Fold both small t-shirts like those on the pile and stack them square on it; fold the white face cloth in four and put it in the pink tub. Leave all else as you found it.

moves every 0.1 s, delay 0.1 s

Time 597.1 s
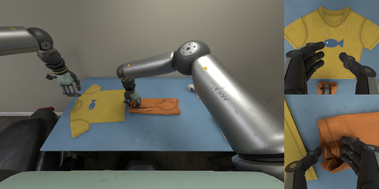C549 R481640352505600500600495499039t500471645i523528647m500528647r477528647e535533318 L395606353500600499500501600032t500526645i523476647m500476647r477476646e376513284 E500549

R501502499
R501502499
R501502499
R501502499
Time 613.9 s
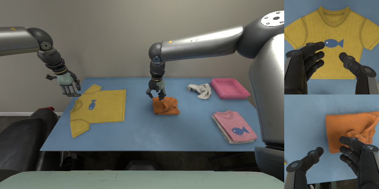C549 R520618353507600500600493501034t500473645i523525646m500525647r477526646e573517315 L395606353500600499500501600032t500526645i523476647m500476647r477476646e376513284 E500549

R504514498
R504515498500499501500
R504516498e498508503
R503516498500499500500
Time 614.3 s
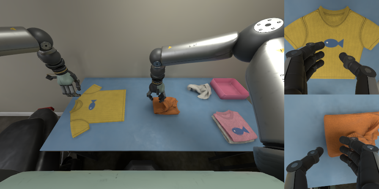C549 R521624353507600500600493502034t500473645i523525646m500525647r477526646e573521316 L395606353500600499500501600032t500526645i523476647m500476647r477476646e376513284 E500549

R503514498
R503513498500499500500
R503512499
R502512499
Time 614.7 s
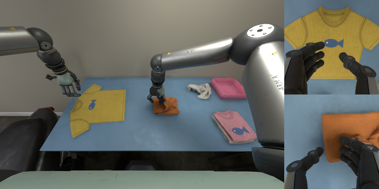C549 R522631352507600500600493504034t500473645i523525646m500525647r477526646e573523317 L395606353500600499500501600032t500526645i523476647m500476647r477476646e376513284 E500549

R501511499
R501511498
R501511498
R502509499
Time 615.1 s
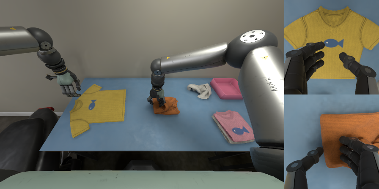C549 R522636352507600500600493504034t500473645i523525646m500525647r477526646e573527318 L395606353500600499500501600032t500526645i523476647m500476647r477476646e375513284 E500549

R502507499
R501505498
R501503499
R501501499
